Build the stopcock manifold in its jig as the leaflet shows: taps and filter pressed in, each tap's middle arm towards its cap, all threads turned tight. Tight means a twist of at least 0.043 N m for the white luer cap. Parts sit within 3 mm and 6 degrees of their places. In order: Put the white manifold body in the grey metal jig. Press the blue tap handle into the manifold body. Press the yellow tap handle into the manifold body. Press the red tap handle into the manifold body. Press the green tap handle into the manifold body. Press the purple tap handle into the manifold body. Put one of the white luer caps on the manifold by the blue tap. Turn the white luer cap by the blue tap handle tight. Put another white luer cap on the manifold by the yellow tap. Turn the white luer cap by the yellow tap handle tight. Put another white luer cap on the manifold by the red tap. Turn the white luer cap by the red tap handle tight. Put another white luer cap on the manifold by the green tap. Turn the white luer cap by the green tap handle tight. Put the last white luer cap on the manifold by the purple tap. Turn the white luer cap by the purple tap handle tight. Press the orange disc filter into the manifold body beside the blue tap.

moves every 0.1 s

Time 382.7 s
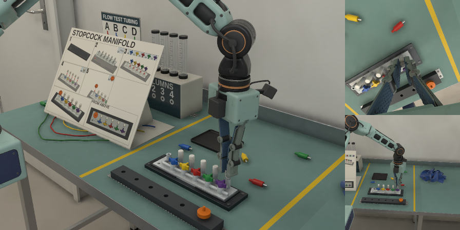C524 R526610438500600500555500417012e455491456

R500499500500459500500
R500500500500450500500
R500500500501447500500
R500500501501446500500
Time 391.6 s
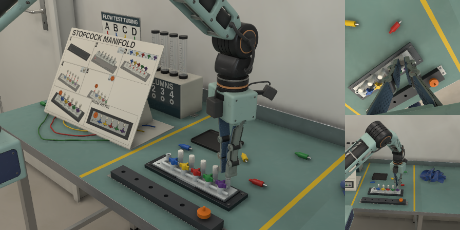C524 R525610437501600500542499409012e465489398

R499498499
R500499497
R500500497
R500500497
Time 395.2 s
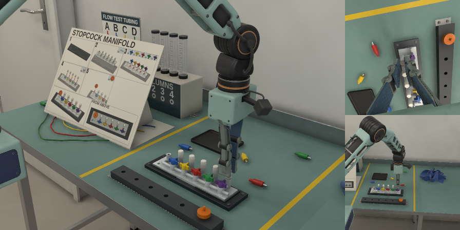C524 R526610438500600501430501429012e463486408

R499505499499556501500
R499505499499556501500
R499505499499556501500
R499505499499556501500
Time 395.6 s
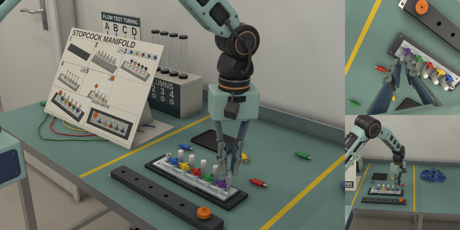C524 R526610438500600501400500502012e462484416

R498505499499556501500
R498505499499555501500
R498505499499556501500
R498505499499555501500
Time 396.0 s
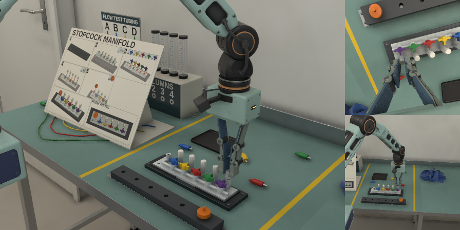C524 R526610438501600501434500575012e461483425

R498505499499555501500
R498505499500555501500
R498506499500556501500
R498506499499555501500
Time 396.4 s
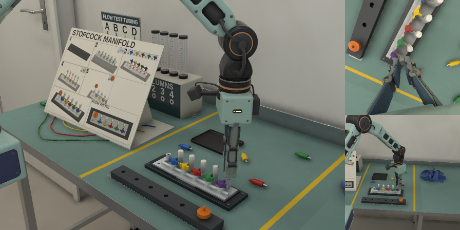C524 R526610438501600501509499600012e460483432

R498506499499556501500
R497506499499556501500
R497506499500555500500
R497506500499556501500
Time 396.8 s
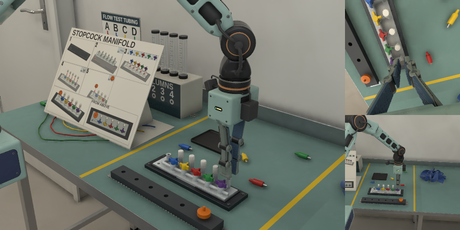C524 R526611437501600501578499562012e458484440

R498506500499556501500
R498506500499556501500
R498506500500556500500
R498506500500555500500
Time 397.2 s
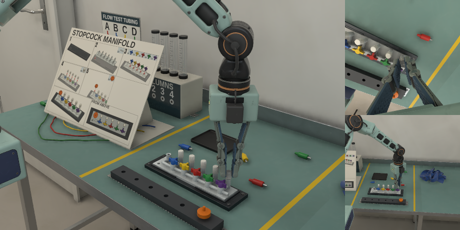C524 R526611437501600500599500485012e457487448

R498505500499556501500
R499505501499554501500
R499505501499548500500
R499505500500540500500
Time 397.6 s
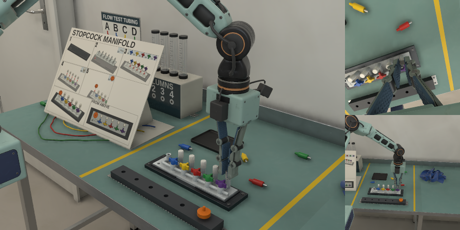C524 R525611438500600500560500420012e456491456

R499505500500524500500
hold
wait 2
R499503500
R499502500
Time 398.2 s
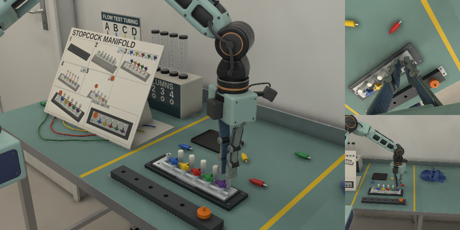C524 R525611438501600500542500409012e455492458

hold
R499501500500501501510
hold
R500501500
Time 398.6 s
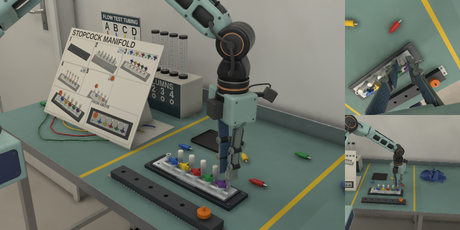C524 R525611438500600500541500409022e455492458

hold
R500500500500499500500
R500494500500496500500
R500489500500490500500
R500492500500476500500
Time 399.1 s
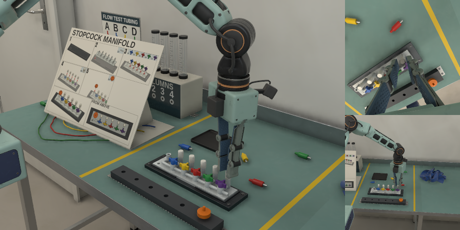C524 R525609438500600500548500412022e455491457

R501497500500461500500
R501500500500452500500
R500500500501446500500
R500500500501446500500
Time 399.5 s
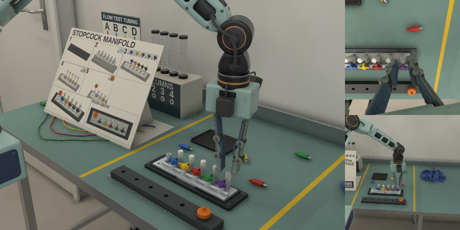C524 R525608438500600500592500462022e455487451

R500500500500447500500
R500500500500446500500
R500500500500446500500
R500500500500445500500
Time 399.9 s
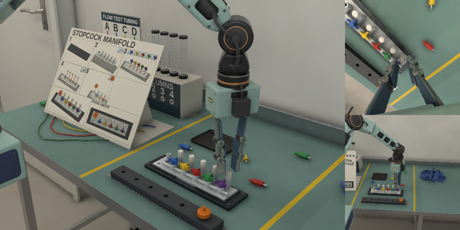C524 R525608438501600500592500540022e456484443

R500501500500446501500
R500500500501445501500
R500500500501446501500
R500500500501446500500
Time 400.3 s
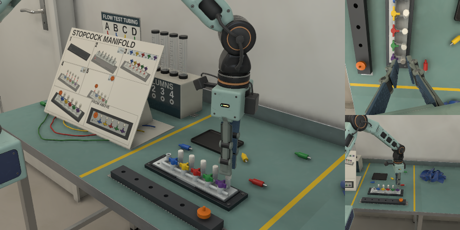C524 R525608438500600500534500594022e458482435

R500501500500446500500
R500500500500446500500
R500500500500446500500
R500500500501446500500
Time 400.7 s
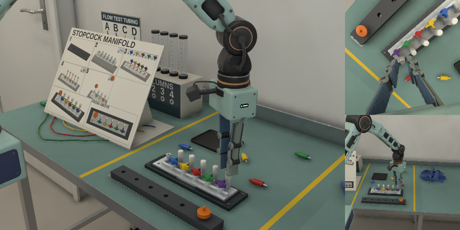C524 R525608438500600500455500589022e459481428

R500500500501447501500
R501500500500446501500
R500500500500446500500
R500500500501445500500
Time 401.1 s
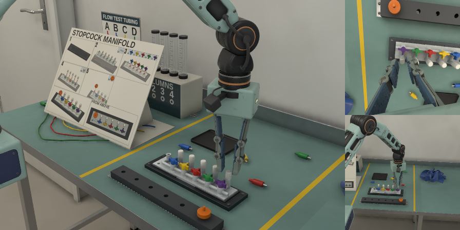C524 R526608438500600500404500529022e460482420

R500500500501447500500
R500501500500450500500
R500502500500454500500
R500506500500468500500
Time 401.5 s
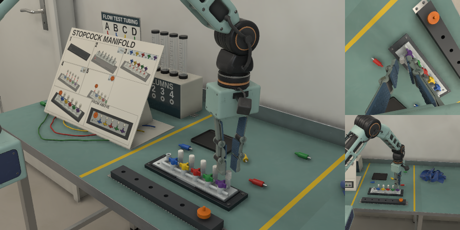C524 R526608438500600500410500456022e462483413

R500509500500484500500
R500507500500493500500
R500502500500498500478
R500500500
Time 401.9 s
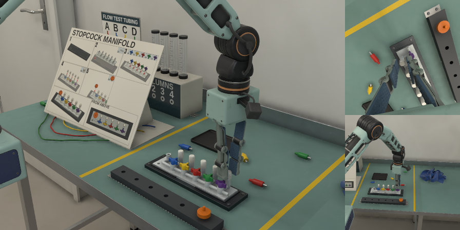C524 R526611437500600500418500442022e463485412

hold
hold
hold
hold
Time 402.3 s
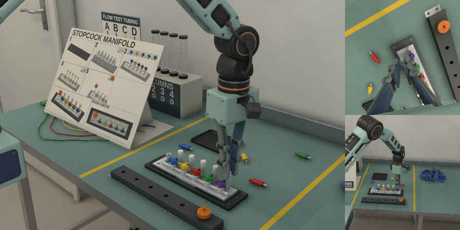C524 R526611438500600500418500442012e463485412

hold
R499502500
R499503500500503500500
R499503499500516500500
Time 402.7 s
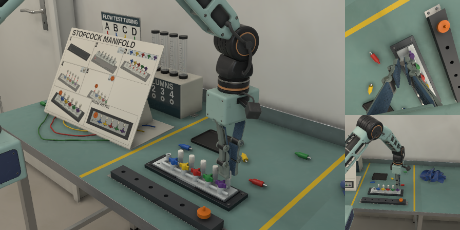C524 R526611438500600500417500444012e463485413

R499504499500530501500
R499504499500542501500
R499504499500549500500
R498504499499554500500
